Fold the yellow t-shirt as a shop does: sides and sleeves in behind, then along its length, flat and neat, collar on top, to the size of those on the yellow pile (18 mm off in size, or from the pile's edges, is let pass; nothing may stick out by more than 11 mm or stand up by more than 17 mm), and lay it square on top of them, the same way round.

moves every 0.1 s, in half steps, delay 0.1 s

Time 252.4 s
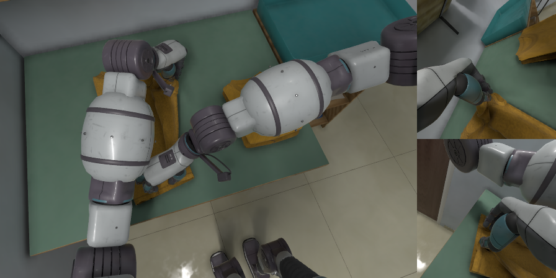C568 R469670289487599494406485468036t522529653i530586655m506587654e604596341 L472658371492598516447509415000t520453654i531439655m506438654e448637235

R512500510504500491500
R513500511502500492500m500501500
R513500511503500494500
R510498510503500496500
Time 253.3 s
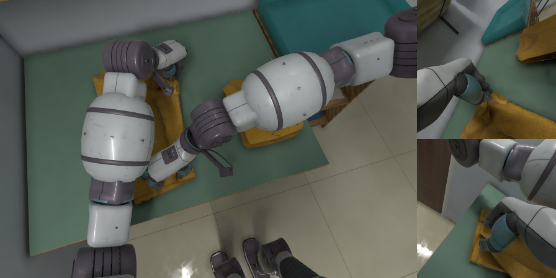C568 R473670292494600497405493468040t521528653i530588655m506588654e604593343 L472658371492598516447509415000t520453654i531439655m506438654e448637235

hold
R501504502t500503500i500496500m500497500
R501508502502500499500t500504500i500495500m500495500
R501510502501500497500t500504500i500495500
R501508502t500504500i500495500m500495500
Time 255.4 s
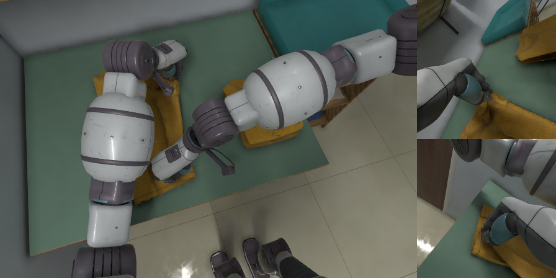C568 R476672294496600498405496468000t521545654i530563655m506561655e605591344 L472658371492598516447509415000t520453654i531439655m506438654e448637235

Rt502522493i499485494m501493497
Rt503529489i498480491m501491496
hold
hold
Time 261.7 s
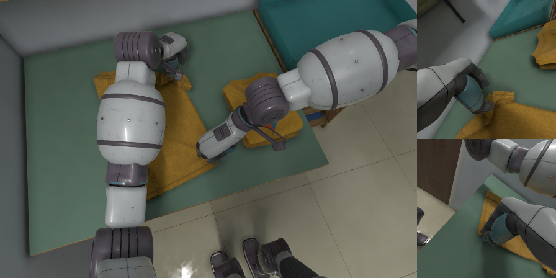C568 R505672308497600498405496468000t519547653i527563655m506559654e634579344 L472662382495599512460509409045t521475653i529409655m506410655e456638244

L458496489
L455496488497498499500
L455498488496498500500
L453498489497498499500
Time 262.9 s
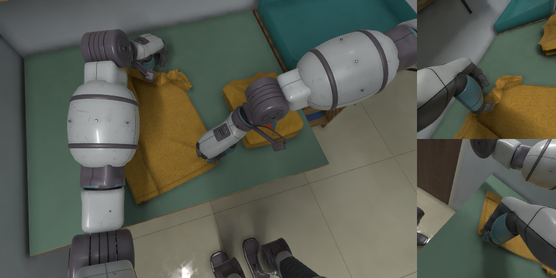C568 R505672308497600498405496468000t519547653i527563655m506559654e634579344 L457661378496600508461506408041t521473654i529411655m506412655e447635242

L523502517501514502500t500498500i500502500m500502500
L526500520501516502500t500496499i500503499m500502499
L530502522498516501500t500492498i500505499m500504499
L531504524498518501500t500502500i500500501m500500501
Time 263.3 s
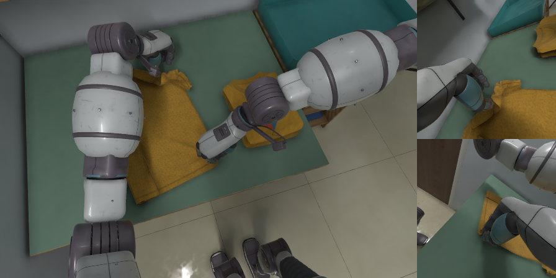C568 R505672308497600498405496468000t519547653i527563655m506559654e634579344 L463662383496600508450505413030t522466652i529415654m506415654e448632248

L531502524501518502500m500499501
L532508522501518502500
R500500500 L529510521498518501500
L526512520498516501500
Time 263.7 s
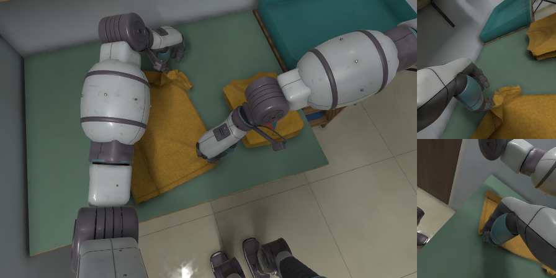C568 R505672308497600498405496468000t519547653i527563655m506559654e634579344 L470663387496600508439503421035t522470653i529414655m506414655e450629255

L526512518500514500500
L522514516500512500500
L516510512500510500500
L508504507
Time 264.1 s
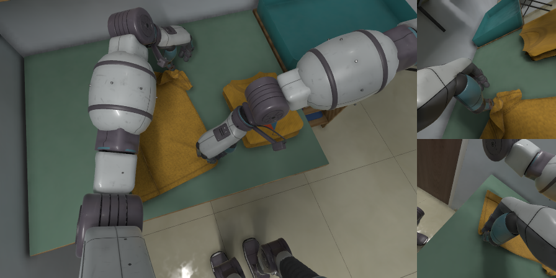C568 R505672308497600498405496468000t519547653i527563655m506559654e634579344 L475666391496600508432503427036t522470653i529414655m506414655e451628259

hold
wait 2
Li500502500m500501500
L501508497t500497501i500506500m500505500
L502516495501500502500t500496501i500507500m500506500
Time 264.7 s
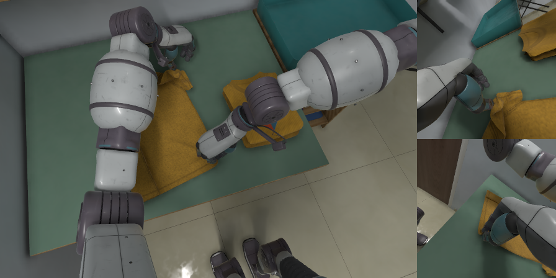C568 R505672308497600498405496468000t519547653i527563655m506559654e634579344 L475666391496600508431503428035t522470653i529415655m506414655e452627260

L501520493t500496500i501507499m500506499e510512488
L499516494503500501500t500494500i501507500m500506500
L500512496t500494500i500506500m500505500
L499506494i500505500m500505500
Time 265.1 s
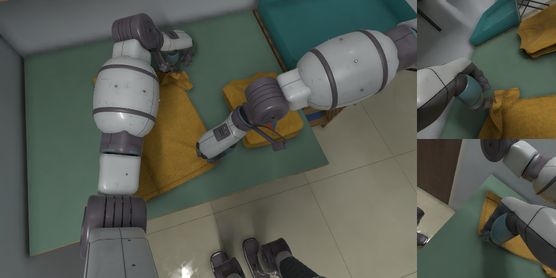C568 R505672308497600498405496468000t519547653i527563655m506559654e634579344 L475670390495599509431503428021t522464654i530424655m506422655e453630258

L499504494t500495500i500507500m500505500
L500504496t500494500i500506500m500505500
L498502496t500494500i500506500m500505500
L498502496t500494500i500507500m500505500
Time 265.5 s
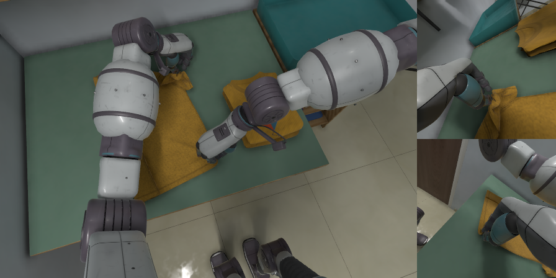C568 R505672308497600498405496468000t519547653i527563655m506559654e634579344 L475671389495599509431503428007t522458654i530431655m506428655e453630257

L498502496t500494500i500507500m500505500
L498500496t500494500i500507499m500505500
L496500497t500494500m500506500
L496500497t500493499m500506500
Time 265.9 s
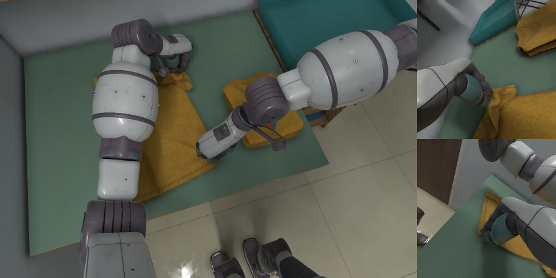C568 R505672308497600498405496468000t519547653i527563655m506559654e634579344 L475671388495599509431503428000t522452654i530437655m506434655e452630256

L496500497t500491497i499506498m500502499
L496500497t502482493i499512495m500504497
L497500499t503473489i498518492m501506495
Lt504471488i498519491m501507496
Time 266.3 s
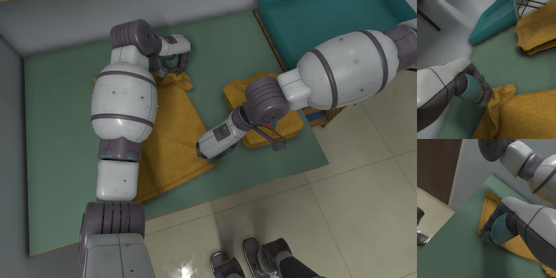C568 R505672308497600498405496468000t519547653i527563655m506559654e634579344 L474671387495599509431503428000t520449653i531438655m506439654e452630255

Lt504473489i496518492
Li493513494
Li496515493
Li500518492
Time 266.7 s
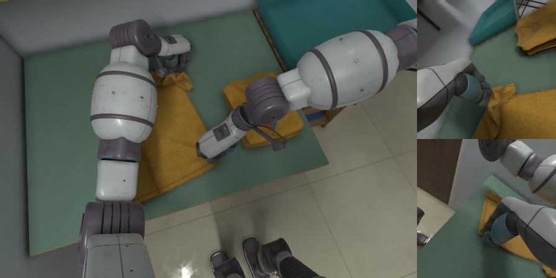C568 R505672308497600498405496468000t519547653i527563655m506559654e634579344 L474671388495599509431503428000t517445652i529439654m506437654e452630255

Lt508476490
hold
hold
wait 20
L502496504503498501500
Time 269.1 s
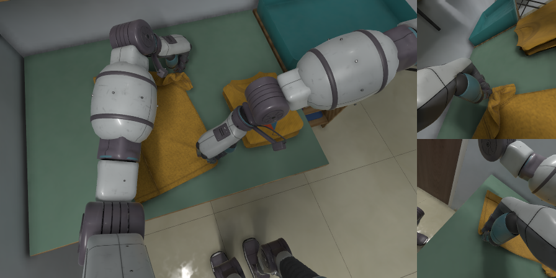C568 R505672308497600498405496468000t519547653i527563655m506559654e634579344 L474671388495599509431503428000t517444652i530439654m506437654e452630255

L504492507
L507488510503498501500
L509488513504496503500
L513490516505496502500
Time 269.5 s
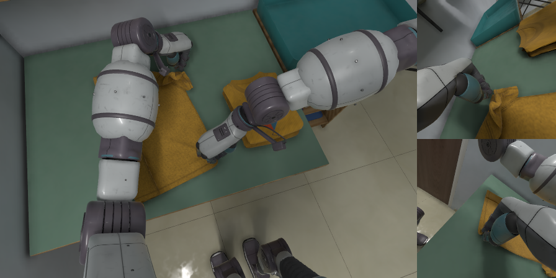C568 R505672308497600498405496468000t519547653i527563655m506559654e634579344 L475669390494599511433504426000t517444652i530439654m506437654e453630256

L515492515505496502500
L515492515505496502500t503504501i500496501m500499501e503498505
L512494514503496501500t503505501i501495501m499498501e494494506
L509496513503496501500e489492506
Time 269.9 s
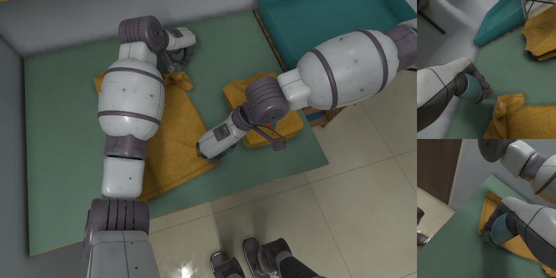C568 R505672308497600498405496468000t519547653i527563655m506559654e634579344 L478667393493599514435506425000t518446652i530438655m506436655e454630257

L510502510503496501500t502503500e490494503
Lt501500500i501500500
Lt501495498i500504499m500502499
Lt503484494i499511495m501505497
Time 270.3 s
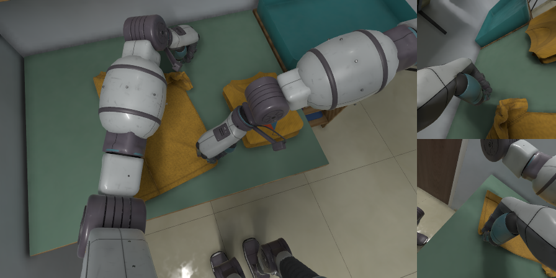C568 R505672308497600498405496468000t519547653i527563655m506559654e634579344 L479667395492598515436507423000t519448652i531435655m505435655e452629258

Lt504477490i499516493m501508496
Lt503483493i499511495m501506497
Lt502488495i498507497m500503498
L498498496499502498500t501501499i498497500m500495500
L496498493497504499500t500519501i501483502m499485501
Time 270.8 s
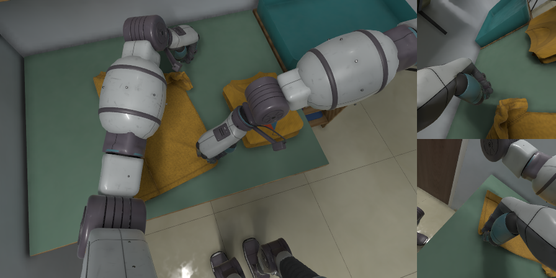C568 R505672308497600498405496468000t519547653i527563655m506559654e634579344 L479667395492599515436507423000t519444651i533437654m505436654e452629258

L495498491497504499500t501525502i501481502m499483502
L494498489497504499500t500524502i499480501m501486500
L494500489496506500500t501513501i499488500m501489500
L494500489495506498500i498494499
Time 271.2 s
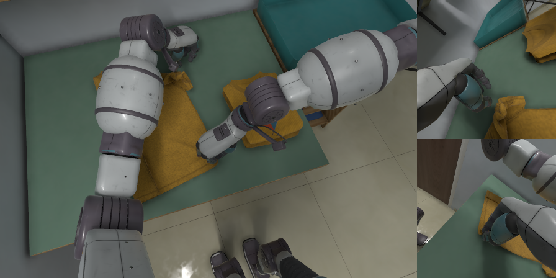C568 R505672308497600498405496468000t519547653i527563655m506559654e634579344 L478667393493599514434506425027t520466652i533418656m504419655e451629257

L494500489495506498500m500497500
L494502489495506498500
L494506489495504498500t501500500i499500500
L496510488496504497500t501499500i499501500
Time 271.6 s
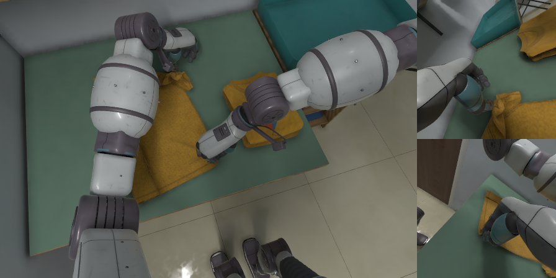C568 R505672308497600498405496468000t519547653i527563655m506559654e634579344 L477667390495599510430504428038t520472653i531413655m505413655e449627258

L498514492497504499500m501500500
L498516496497504499500
L499514498t500499501
L499516498
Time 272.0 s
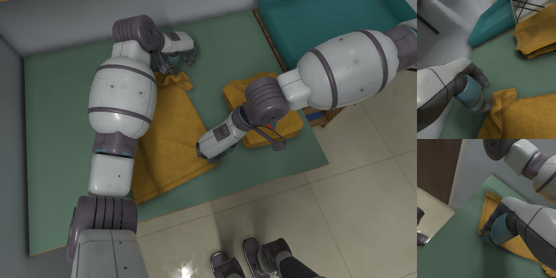C568 R505672308497600498405496468000t519547653i527563655m506559654e634579344 L476670388496600508428503430037t521471653i530414655m506413655e448627258

L499516498
L499514498
L500514500
L500514500
